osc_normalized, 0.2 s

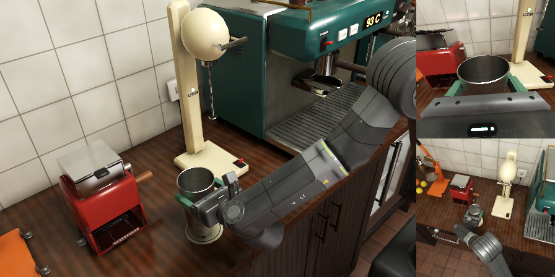R 452 -474 140, 0 -98 -18, -100 0 0, 85. Camera 790 54 718, -49 -66 -57, -77 64 -8

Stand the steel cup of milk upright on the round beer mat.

[-0.001, 0.000, -0.032, 0.000, 0.000, 0.000, -0.31]
